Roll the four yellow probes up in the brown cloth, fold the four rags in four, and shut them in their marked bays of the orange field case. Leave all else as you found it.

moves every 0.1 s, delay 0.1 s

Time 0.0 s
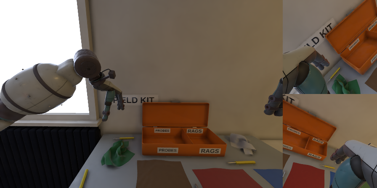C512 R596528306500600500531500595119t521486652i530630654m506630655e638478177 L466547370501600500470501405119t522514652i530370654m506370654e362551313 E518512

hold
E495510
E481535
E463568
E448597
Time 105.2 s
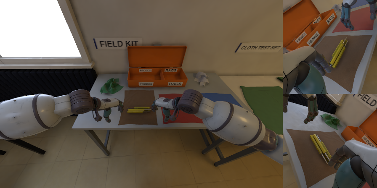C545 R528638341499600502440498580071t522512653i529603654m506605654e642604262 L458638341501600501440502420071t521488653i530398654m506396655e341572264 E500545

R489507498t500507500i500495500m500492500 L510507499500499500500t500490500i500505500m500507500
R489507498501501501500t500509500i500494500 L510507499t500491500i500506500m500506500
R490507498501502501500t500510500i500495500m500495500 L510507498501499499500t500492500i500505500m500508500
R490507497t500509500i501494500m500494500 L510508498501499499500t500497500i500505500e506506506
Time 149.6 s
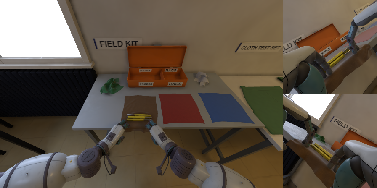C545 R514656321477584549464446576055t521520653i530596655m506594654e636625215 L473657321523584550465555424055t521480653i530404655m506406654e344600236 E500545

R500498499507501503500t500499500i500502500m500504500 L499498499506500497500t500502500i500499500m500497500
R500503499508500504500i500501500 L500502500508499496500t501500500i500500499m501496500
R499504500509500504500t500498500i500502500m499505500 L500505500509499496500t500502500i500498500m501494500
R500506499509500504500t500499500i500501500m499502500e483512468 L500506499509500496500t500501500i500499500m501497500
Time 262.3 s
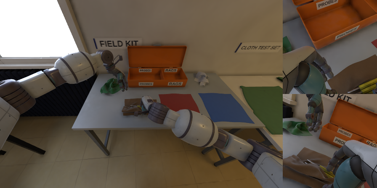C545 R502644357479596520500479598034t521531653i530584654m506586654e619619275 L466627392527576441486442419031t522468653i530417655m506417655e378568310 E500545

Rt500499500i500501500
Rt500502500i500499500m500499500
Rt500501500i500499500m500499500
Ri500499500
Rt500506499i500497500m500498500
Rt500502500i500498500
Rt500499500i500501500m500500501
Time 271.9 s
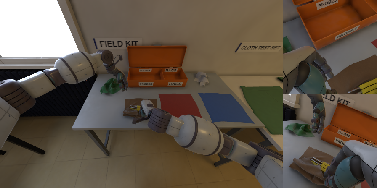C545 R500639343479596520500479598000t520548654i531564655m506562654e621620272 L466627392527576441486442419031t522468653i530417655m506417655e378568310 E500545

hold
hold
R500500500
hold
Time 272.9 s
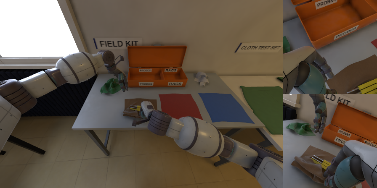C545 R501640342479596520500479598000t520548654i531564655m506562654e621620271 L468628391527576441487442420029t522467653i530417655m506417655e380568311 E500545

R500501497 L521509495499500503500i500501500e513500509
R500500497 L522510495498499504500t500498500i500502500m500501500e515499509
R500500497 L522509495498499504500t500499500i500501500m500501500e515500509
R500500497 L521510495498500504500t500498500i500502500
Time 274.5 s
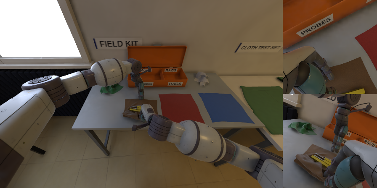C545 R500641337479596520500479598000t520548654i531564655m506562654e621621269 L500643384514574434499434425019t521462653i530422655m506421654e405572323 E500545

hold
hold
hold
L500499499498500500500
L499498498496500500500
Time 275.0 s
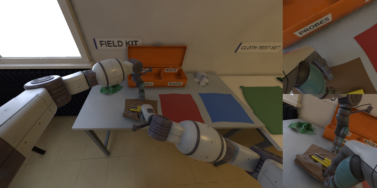C545 R501641337479596520500479598000t520548654i531564655m506562654e622621269 L501643383514574434500433426020t521462654i530422654m506422654e407572324 E500545

L498497497493500500500
L497495497490499500500
L497493496487499500500
L497492495485500500500
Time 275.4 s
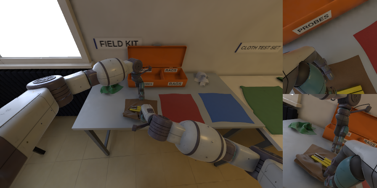C545 R501641337479596520500479598000t520548654i531564655m506562654e622621269 L501642382514567427500427432020t521462654i530422654m506422654e409572324 E500545

L497493495485500500500
L497495495487500500500
L497496497491500500500
L499497497494501500500
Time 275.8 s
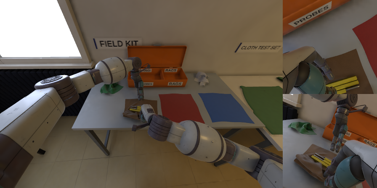C545 R500641337479596520500479598000t520548654i531564655m506562654e621621269 L499638379515550415500414449020t521462654i530422654m506422654e415573326 E500545

hold
L500499500499500500500
hold
hold
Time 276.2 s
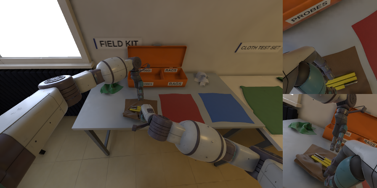C545 R500641337479596520500479598000t520548654i531564655m506562654e622621269 L499637378514547413500412452020t521462654i530422654m506422654e416573326 E500545

L501501499502500500500
L501502498504501500500
L502503498507501501500e489496498
L503504497510501501500
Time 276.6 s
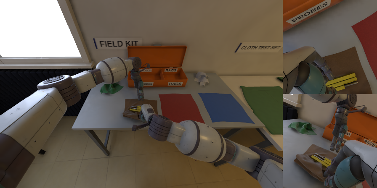C545 R500641337479596520500479598000t520548654i531564655m506562654e622621269 L499638378514549414500413450020t521462654i530422654m506422654e415573326 E500545

L504506496514501501500
L504507495516501501500
L504507495516501502500
L505508495516501502500
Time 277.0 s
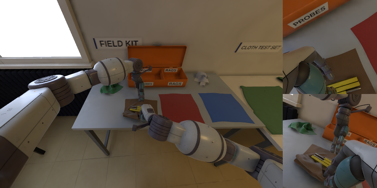C545 R501640337479596520500479598000t520548654i531564655m506562654e622621269 L500640377512564424500423436020t521462654i530422654m506422654e408572324 E500545

L505508495516502501500e484496494
L505508495516502501500e484496494
L504506495515501501500e486497495
L504507495513501501500
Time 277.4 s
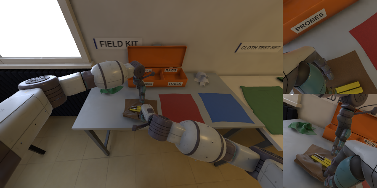C545 R500641337479596520500479598000t520548654i531564655m506562654e622621269 L503645376508581442500442418020t521462654i530422654m506422654e401571322 E500545

L502503497509501500500
L502502498506501500500
L501503499503500500500
hold
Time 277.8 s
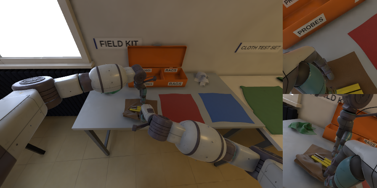C545 R501641337479596520500479598000t520548654i531564655m506562654e622621269 L503646375507587452500452412020t521462654i530422654m506422654e399571321 E500545

L500500500
hold
hold
L500501500
L500503500
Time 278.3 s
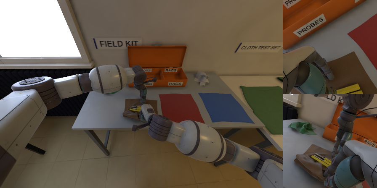C545 R501641337479596520500479598000t520548654i531564655m506562654e622621269 L503647375507588453500453412020t521462654i530422654m506422654e399571321 E500545

L500504500
L500504500
L500503500
L500503500
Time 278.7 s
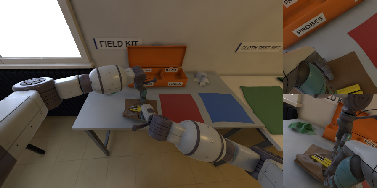C545 R501641337479596520500479598000t520548654i531564655m506562654e622621269 L503648375507588453500453412020t521462654i530422654m506422654e399572321 E500545

L500503500
L500504500
L500504500
L500503500
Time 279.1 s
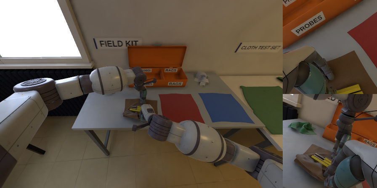C545 R500641337479596520500479598000t520548654i531564655m506562654e622621269 L503649375507588453500453412020t521462654i530422654m506422654e399572321 E500545

L499504500
L499505500m500498501
L500500500
Li500498501m499496502
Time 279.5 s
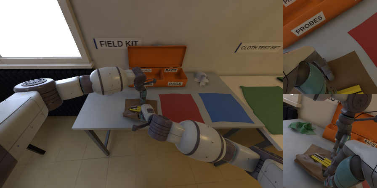C545 R500641337479596520500479598000t520548654i531564655m506562654e622621269 L503650376507588453500453412018t521462654i530423654m506424653e399573321 E500545

hold
Lm500497501
Lm500496501
hold
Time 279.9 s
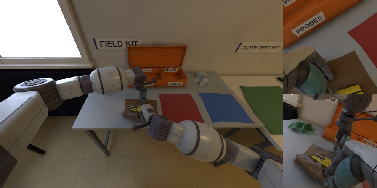C545 R501641337479596520500479598000t520548654i531564655m506562654e622621269 L504649376507588453500453412020t521462654i530422655m506423654e399573321 E500545

Li500499500
R500501499 L499501499
R500502497
R500503496
R500503496 Lm500497501
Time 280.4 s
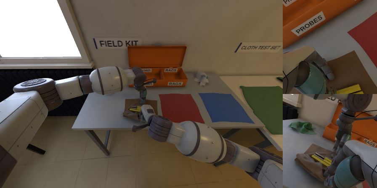C545 R500641337479596520500479598000t520548654i531564655m506562654e622621269 L503649375507588453500453412020t521462654i530421655m506422654e399573320 E500545

R501502496
R501502496
R500502496
R500503496
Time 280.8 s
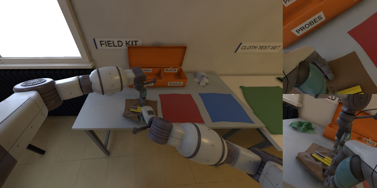C545 R501642335479596520500479598000t520548654i531564655m506562654e622622267 L503649375507588453500453412021t521462654i530421655m506421654e399573320 E500545

R500502496
R501502496
R501502496
R501502496
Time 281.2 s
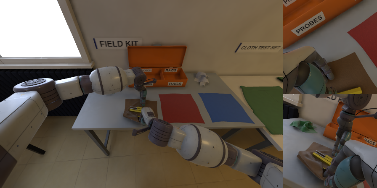C545 R501643333479596520500479598000t520548654i531564655m506562654e622622266 L503649375507588453500453412021t521462654i530421655m506421654e399573320 E500545

R500502496
R500502496
R500502495
R501502495
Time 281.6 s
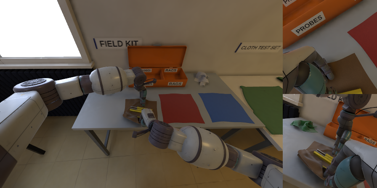C545 R501644332479596520500479598000t520548654i531564655m506562654e623623265 L503649375507588453500453412021t521462654i530421655m506422654e399573320 E500545

R501502496
R501502496
R500502495 L500501501i500501500
R500502495
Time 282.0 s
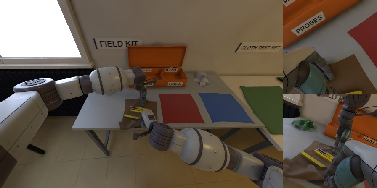C545 R501645330479596521500479598000t520548654i531564655m506563654e623623264 L503649375507588453500453412020t521462654i530421655m506422654e399573320 E500545

R500502495
R501502495 Lm500496502
R501501495e503498499 Li500499500
R501501495e502498500
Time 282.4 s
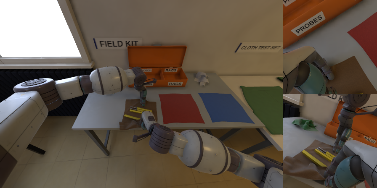C545 R502646328479596521500479598000t520548654i531564655m506563654e624624262 L503649375507588453500453412020t521462654i530422655m506422654e399573321 E500545

R500501495
R500502495
hold
Lm500495502
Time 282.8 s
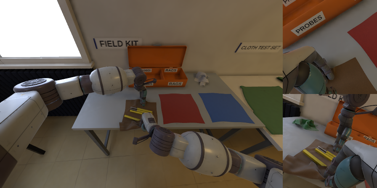C545 R502646326479596521500479598000t520548654i531564655m506563654e624623262 L503649375507588453500453412020t521462654i530422655m506423654e399573321 E500545

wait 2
Lm499494502
R500499501500500501500 L500501501m499494501
R501499503500500502500 L500501502
R501499504500499503500 L499501503
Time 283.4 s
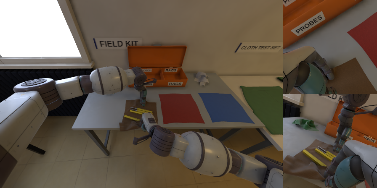C545 R502646327478595521500479598000t520548654i531564655m506563654e624623261 L504649375507588453500453412020t521462654i530422655m505422654e399573321 E500545

R501499505500499503500 L500501503
R501499505500499503500 L500501504
R501499506499499504500 L500501504m500495502
R501499506499499504500 L500501504
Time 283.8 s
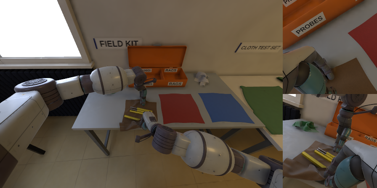C545 R502646328474594520500479598000t520548654i531564655m506563654e626622261 L503649377507588453500453412020t521462654i530422655m505422654e400573321 E500545

R502499506500500504500 L500501504
R501499505500500504500 L500502504
R501499506500499504500 L500502503m500495502
R501499506500499504500 L500502503
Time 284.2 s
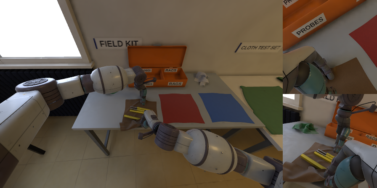C545 R502645331468593519500480598000t520548654i531564655m506563654e629620259 L503649378507588453500453412020t521462654i530421655m506422654e400573321 E500545

R502499506500499504500 L500502504
R502500506500499504500 L500502504
R502500506500499504500 L499501503m500495502
R501499506500500504500 L499502503
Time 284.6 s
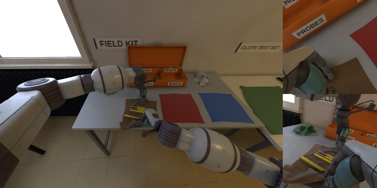C545 R502645333464591519500480598000t520548654i531564655m506563654e631619258 L504649379507588453500453412020t521462654i530421655m506422654e401573321 E500545

R500499506500500504500 L499502504
R501499506500499504500e506494499 L500502504
R501500505500499504500e506494499
R502499505500499503500 L500502502
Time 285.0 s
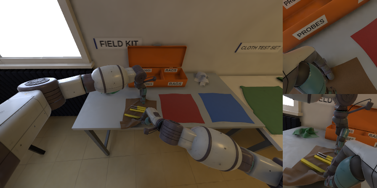C545 R503644335459589519500479598000t520548654i531563655m506563654e633618258 L504649381507588453500453412020t521462654i530421655m506422654e402573322 E500545

R501500503500500502500 L500502502
R500499503 Lm500494502
R500501501500500501500
hold
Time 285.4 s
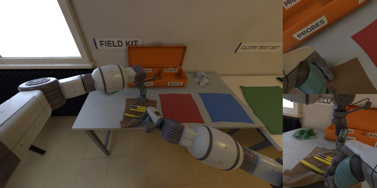C545 R503644337456588519500479598000t520548654i531563655m506563654e634617257 L504649381507588453500453412020t521462654i530421655m506422654e402573322 E500545

hold
hold
L498497500
L497491500500500500500t500501500i500499500m500493502
L494484498501500500500t500504500i500496500m500491501
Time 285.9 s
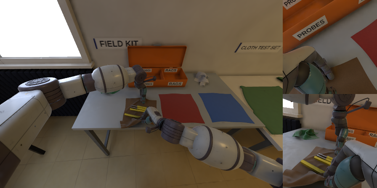C545 R503644336456588518500479598000t520548654i531563655m506563654e634616257 L503649381507588453500453412021t521462654i530421655m506420655e402573322 E500545

L490480493503502500500t500501500i500499500m500501499
L481481484507504501500t500504500i500497500m500502498e471486490
L474486477511506502500t500502500i500499500m500504499e462487484
L469492473513506502500t500505500i500495500m500498499e457491479
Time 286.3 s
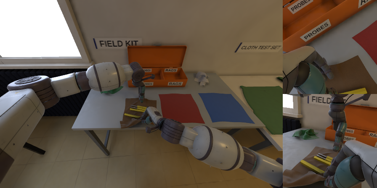C545 R503644336456588518500480598000t520548654i531563655m506563654e634616257 L499642378505590458498458409027t521465654i530419655m506416655e395569320 E500545

R499500500 L469497472513507502500t500501500i500499500m500500499e458495476
L472499475511506501500t500503500i500496500m500497500e463496476
L478498479509505501500t500501500i500499500m500499501
L484500484507504501500t500504500i500496500m500496501
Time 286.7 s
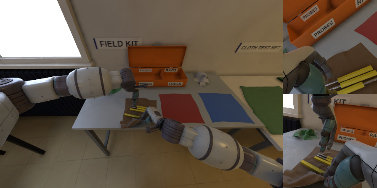C545 R503644337456588519500479598000t520548654i531563655m506563654e634616257 L487640369500597475490475404032t521468654i530416655m506415654e378566311 E500545

L489500489505503501500m500497500
L494500494
hold
hold
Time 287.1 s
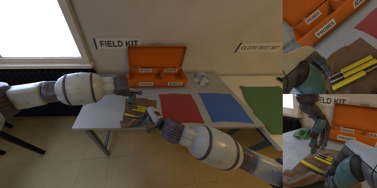C545 R503644337456588518500479598000t520548654i531563655m506563654e634617257 L481640364498599483487483402040t521472654i530412655m506412655e371566305 E500545

hold
Lt501501500i500498501m500501499
Lt500510501i498488502m500512493
Lt500524502i495474502m501529472
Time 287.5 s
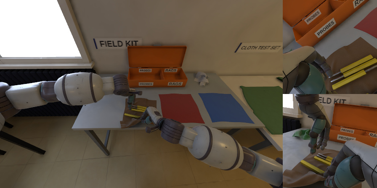C545 R503644337456588518500479598000t520548654i531563655m506563654e634617257 L481640364498598483487482402040t521472654i530411655m506412654e371566305 E500545

Lt500531500i493470499m502529455
Lt501530497i494473495m503517456
Lm501506473
Li499493498
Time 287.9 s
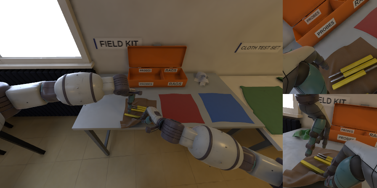C545 R503644337456588518500479598000t520548654i531563655m506563654e634617257 L481640364498598483487482402073t521504654i523377655m508444608e371566305 E500545

Lt500503499m500501493
Lm500500495
Lt500497501i500504502
Lt500499500i500501500
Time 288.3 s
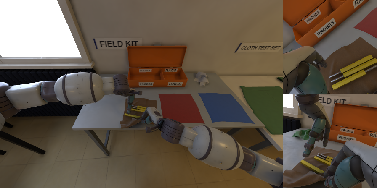C545 R503644337456588518500479598000t520548654i531563655m506563654e634617257 L481640364498598483487482402085t522513652i522370653m508446594e371566305 E500545

L499501499t500497501
L499502497501501500500i499501500
L498503496502501500500t499497500i499501500
L498503495502501499500t500494500i500503500
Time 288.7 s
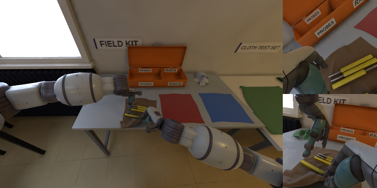C545 R503644337456588518500479598000t520548654i531563655m506563654e634617257 L481640364497599483486483402079t522511653i522377655m508446593e371566305 E500545

L498503494502501499500t500496501m500500499
L497503493502501500500t500499500i500495499
L497504493503501500500t500497500i500496498
L497504493503501499500t500493499i500500498
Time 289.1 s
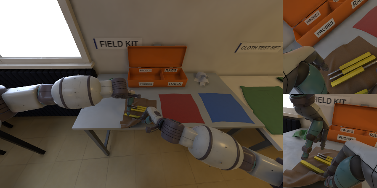C545 R503644337456588518500479598000t520548654i531563655m506563654e634616257 L480641361498599486485486402071t522506654i522383656m508446593e369567303 E500545

L498504493502502499500t500491500i500506499m500500501
L497503494502502500500t500490500i500506499
L497504494502501500500t500494500i500506499
L497504494502501499500t500494500i500508500
